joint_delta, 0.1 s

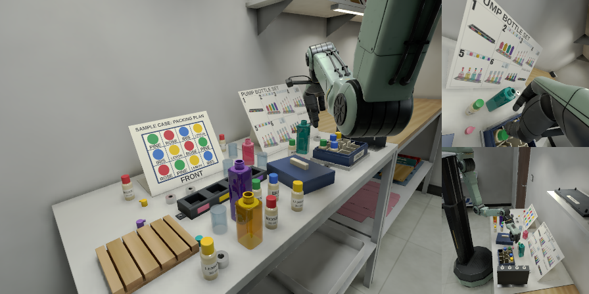R joints 24 10 102 -10 -74 0, 583 -256 154, -5 -15 -99, 89 -46 2, 15, tips 20 32 149, 20 81 150, 8 52 89, -13 49 79. Torso joints 786. Base. Camera -135 324 378, 91 -26 -33, -30 -95 -7

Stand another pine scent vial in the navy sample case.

R426506482441492528501t500500500i500500500m500500500r500500500 B500500500
